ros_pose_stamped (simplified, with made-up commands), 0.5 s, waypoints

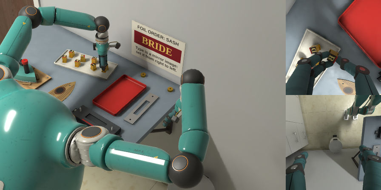R 351 -396 220, 0 0 -100, 0 100 0, 126, tips 0 -75 146, 12 74 147, -12 74 147. L 578 191 69, -1 -1 -100, -73 -68 1, 7, tips 0 13 144, 12 -17 147, -12 -6 143. Base. Camera -447 -784 1207, 59 42 -68, 60 -80 3
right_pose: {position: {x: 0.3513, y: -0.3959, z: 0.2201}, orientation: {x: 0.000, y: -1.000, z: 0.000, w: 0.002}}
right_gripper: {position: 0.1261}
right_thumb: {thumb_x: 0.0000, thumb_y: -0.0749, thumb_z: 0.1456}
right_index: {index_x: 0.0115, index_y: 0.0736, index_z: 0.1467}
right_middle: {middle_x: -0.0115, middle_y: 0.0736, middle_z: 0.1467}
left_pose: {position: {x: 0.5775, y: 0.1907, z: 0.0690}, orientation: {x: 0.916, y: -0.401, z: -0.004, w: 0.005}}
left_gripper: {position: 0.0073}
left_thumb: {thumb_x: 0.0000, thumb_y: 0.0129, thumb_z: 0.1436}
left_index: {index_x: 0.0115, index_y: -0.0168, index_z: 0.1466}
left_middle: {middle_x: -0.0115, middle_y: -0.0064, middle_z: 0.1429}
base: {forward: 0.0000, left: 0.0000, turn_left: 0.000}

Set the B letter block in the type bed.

right_pose: {position: {x: 0.3511, y: -0.3959, z: 0.2201}, orientation: {x: -0.001, y: -1.000, z: -0.001, w: 0.000}}
left_pose: {position: {x: 0.5047, y: 0.1342, z: 0.0909}, orientation: {x: 0.899, y: -0.437, z: -0.029, w: 0.017}}
left_gripper: {position: 0.0000}
left_thumb: {thumb_x: 0.0000, thumb_y: 0.0031, thumb_z: 0.1395}
left_index: {index_x: 0.0115, index_y: -0.0008, index_z: 0.1406}
left_middle: {middle_x: -0.0115, middle_y: -0.0047, middle_z: 0.1422}
base: {forward: 0.0000, left: 0.0003, turn_left: 0.000}
